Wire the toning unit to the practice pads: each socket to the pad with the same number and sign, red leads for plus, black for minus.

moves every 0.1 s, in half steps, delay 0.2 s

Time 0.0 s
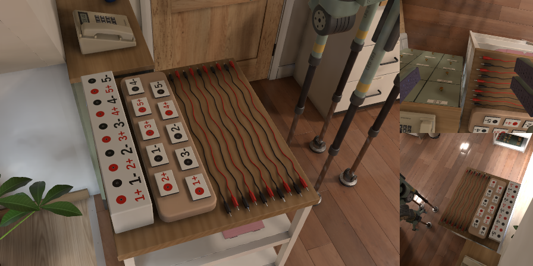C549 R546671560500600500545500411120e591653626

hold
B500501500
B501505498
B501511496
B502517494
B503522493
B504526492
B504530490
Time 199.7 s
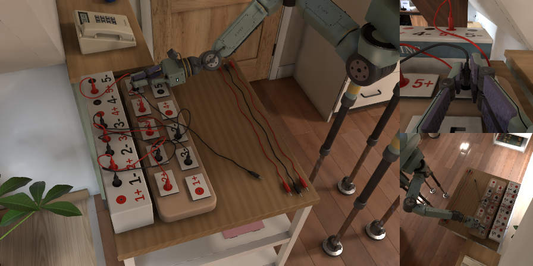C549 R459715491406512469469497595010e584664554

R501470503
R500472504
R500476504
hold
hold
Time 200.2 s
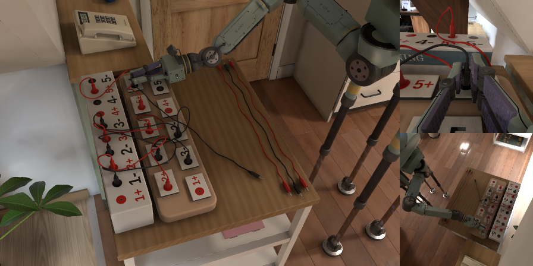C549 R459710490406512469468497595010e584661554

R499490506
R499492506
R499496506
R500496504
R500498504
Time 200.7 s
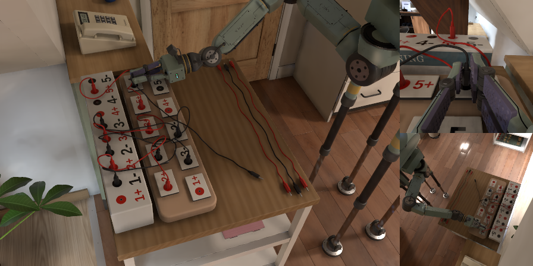C549 R459711490406512469468497595010e584662554

R500496504
R500494504
R501492503
R501492503
R501492503
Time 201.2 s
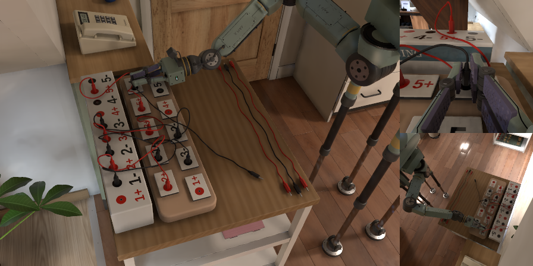C549 R459713491406512469468497595010e584664554

R501494503
R501494503
R501492503
hold
hold
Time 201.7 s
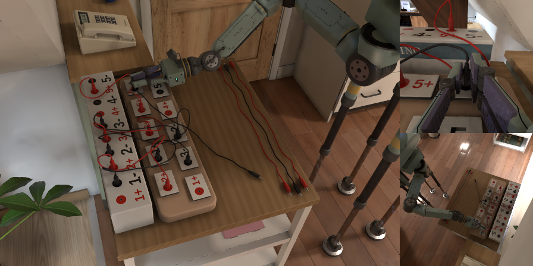C549 R459715491406511469469497595010e584666554

R501494503
R501496503
R501498503
R501500503
hold
hold
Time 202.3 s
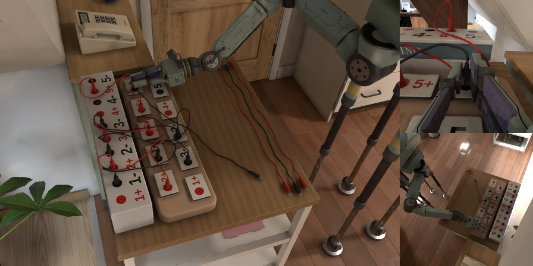C549 R459715491405511469469497595010e583666555

R501504503
R501506503
hold
hold
R501508503
R499512502501500498500
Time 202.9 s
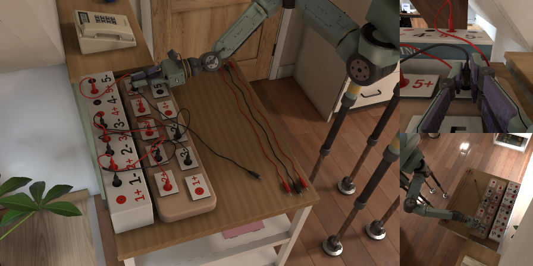C549 R459715491405510469469497595010e583667555

R499516502
R499520502502500496500
R499524502
R499528502501502494500
R499534502
R499538502501500494500
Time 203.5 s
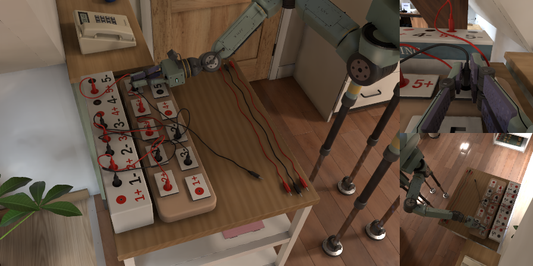C549 R459715491405510469469497595010e583667555

R499542502
R499546502
R499548502
R499552502
R499556502e489528499
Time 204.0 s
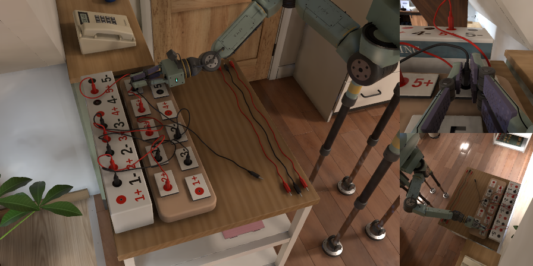C549 R459715491406512469469497595010e583666554

R499560502
R497502501
hold
hold
hold
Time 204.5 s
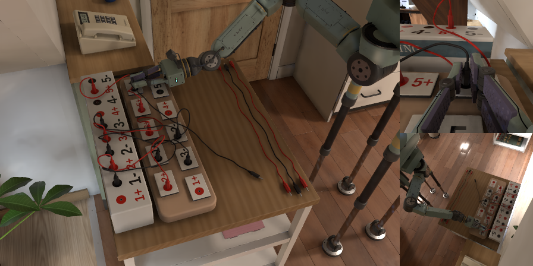C549 R459716491406514469469497595010e582664553

hold
hold
R502494501
hold
hold
hold
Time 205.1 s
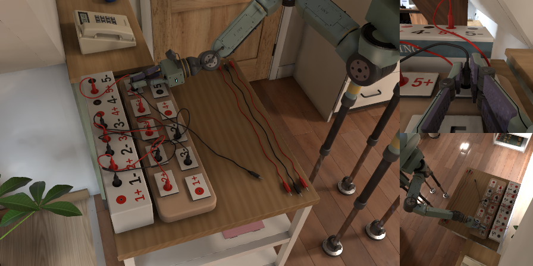C549 R458716491406514469469497595010e583664553

R502492501500500500500
hold
hold
hold
R502498501499500502510
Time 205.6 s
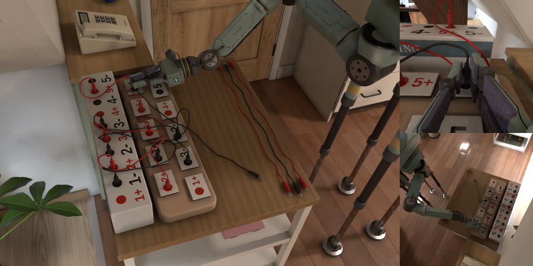C549 R458716491406515469469497595010e583663553

R502502501499500502507
R501508503501500503500
R502518501
hold
R504506500
R508506502
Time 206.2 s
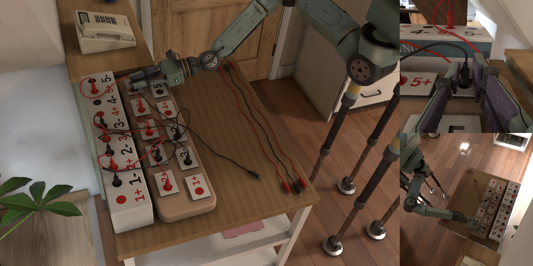C549 R458716491406513470469497595018e583665553

R524498505498502499500
R545484508496504498500e531480518
R566456497486516497500e542476523
R581434479472530498500e539484521
R589432454468538493500e522498515
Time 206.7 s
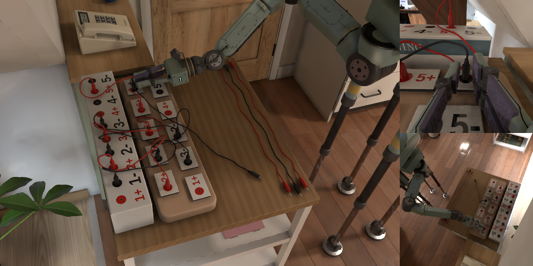C549 R463714492405513471470498595018e586662555

R593440441469538487500e500510504
R591456431472532475500e482510491
R592464420475526465500e465514481
R590476415482518455500e458494466
R586484415482510449500e457484457
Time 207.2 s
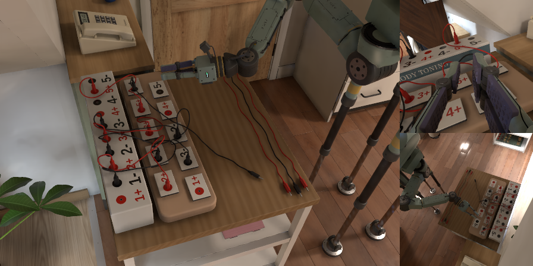C549 R486699481402519496500524597018e590661558

R580488417484506446500e452496457
R573494422487502445500e451498454
R572498420490498444500
R571498419490498442500
R573500418490500442500
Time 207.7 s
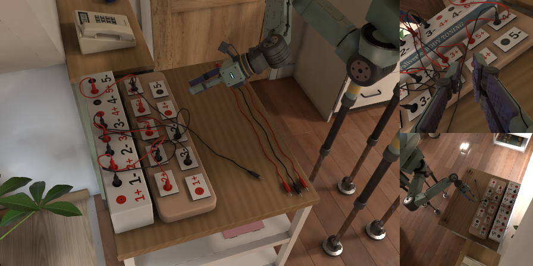C549 R508694460419558499523533592018e579660548

R572502415492502443500
R574506412494506444500e450488416
R579510407494510444500e452492408
R581514406495514446500e455498405
R582520404498518450500e457508401
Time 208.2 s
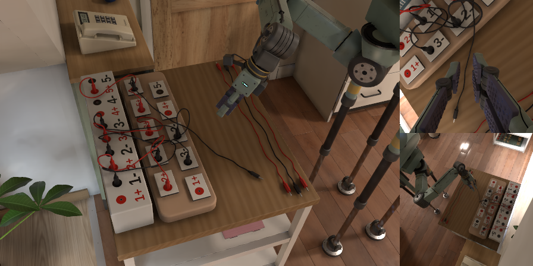C549 R527695439458590494539524589018e566657530

R577528411500522455500e464514409
R565536425500522462500e472518424
R545536449500518473500
R524530474499510484500
R509518491498506490500
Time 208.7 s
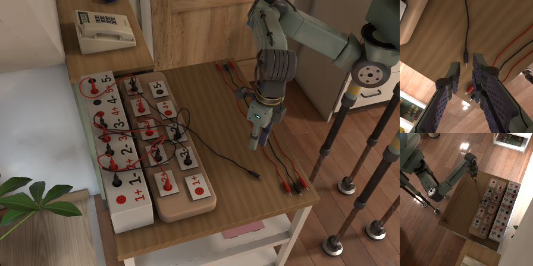C549 R547701416498600496560504580018e556658506

R503508499
R500502500500500500500
hold
hold
R494514504499498502500
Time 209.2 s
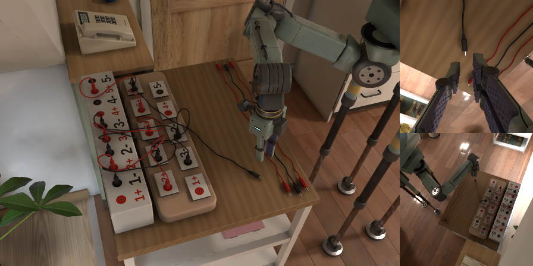C549 R550705412506600496564499577018e555661503

R486532506499496502500
R480556510500492500500e494528513
R477574511501490503500e493536514
R482582509501490503500e493536510
R491574505501492503500
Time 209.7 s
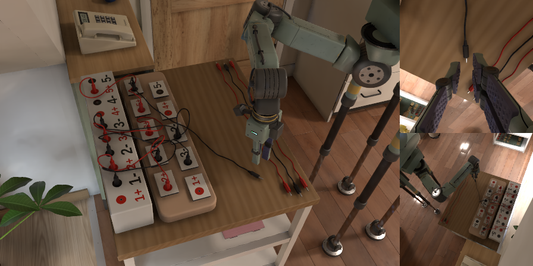C549 R547711413505600496562500579018e554665504

R497554501
R500534500
R500516500
R500506500
hold
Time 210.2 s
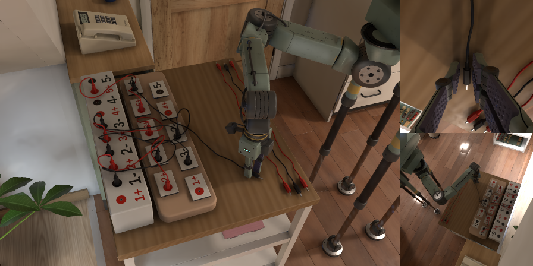C549 R545728414504600497557500582017e552673506

hold
R500504500500500500482
hold
hold
R498504499498500499500
hold
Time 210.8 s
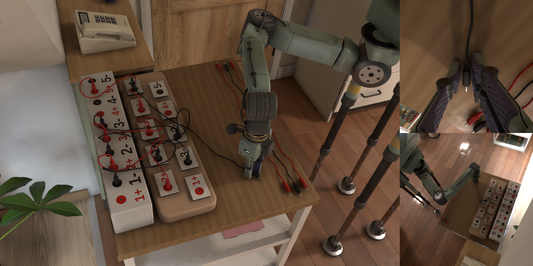C549 R545728415503600498557500582014e552673506

hold
hold
hold
hold
hold
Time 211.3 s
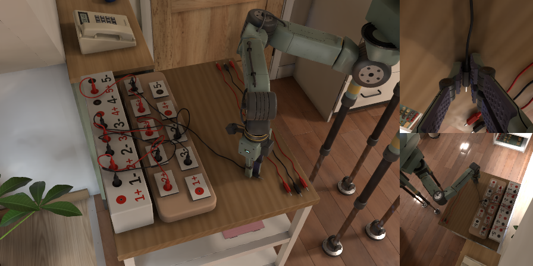C549 R545728415504600497558500582010e552673506

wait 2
R497498501499498502500
R492484503499496506500
R479460512502490514500
R455432525506480529500e516444512
R432416536509474542500e524430523
R415414543509476549500e529434532
R404424547509480549500e529446536
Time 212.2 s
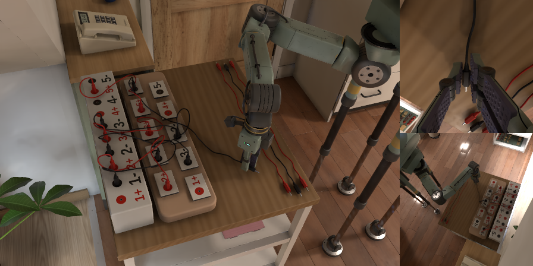C549 R540721417493600499551505586010e554668508

R399434549510484552500e520476536
R396438549511488554500e514494536
R394446549513494555500e512500530
R393448550516498554500e507508526
R393452550516498554500
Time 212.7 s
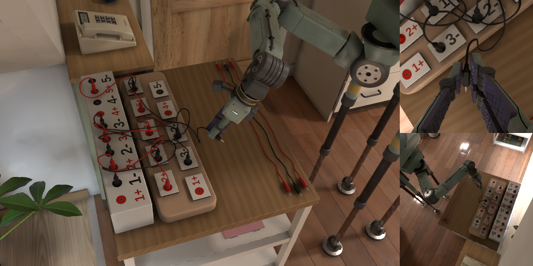C549 R515701429450586503530515594010e560657517

R393456550517498553500e506512525
R388458552517496553500e502526528
R386464551516492550500
R383468552516486550500
R386474551514480545500
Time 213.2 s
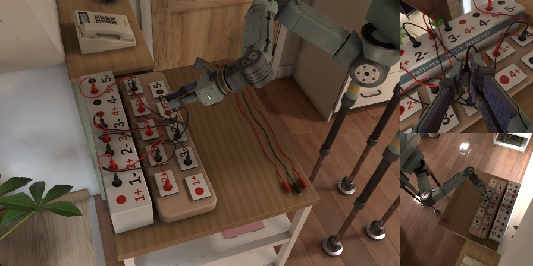C549 R487688443416553511521512597010e562660523

R382482551510472538500
R382492545507464530500
R380508542507458528500e514554545
R390528533505456522500e507564532
R413554520503458517500e498584519
